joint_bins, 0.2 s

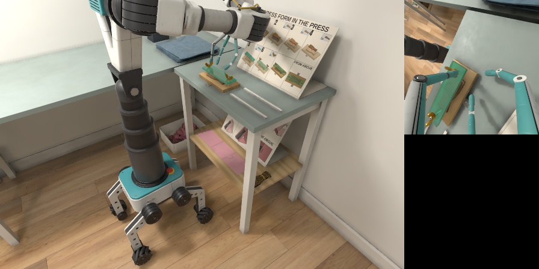R joints 78 13 -80 82 102 -102 77, 493 52 847, -48 5 -88, 87 -9 -48, 75, tips 0 -44 199, 38 22 199, -38 22 199. Torso joints 327. Base. Camera -246 -922 1382, 41 65 -63, 82 -57 -5

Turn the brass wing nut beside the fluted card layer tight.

129 134 126 135 130 130 129 107 128 129 128 128 128 128 128 128 128 127 128 128 128
